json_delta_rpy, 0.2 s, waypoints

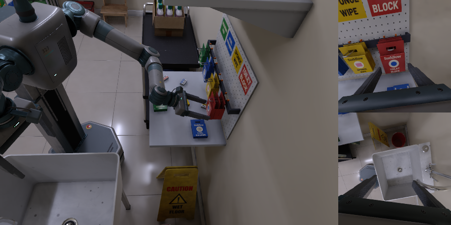R 387 -463 406, 0 0 -100, 0 -100 0, 128. L 838 64 182, 87 32 -39, 34 -94 0, 94. Base. Camera 803 -638 974, -13 61 -78, 96 28 7

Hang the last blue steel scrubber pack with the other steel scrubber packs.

{"right": {"position": {"x": 0.3, "y": -0.3, "z": -0.1}}, "left": {"position": {"x": -17.2, "y": -10.5, "z": -41.3}, "rotation": {"roll": -7.8, "pitch": 19.9, "yaw": -1.3}}}
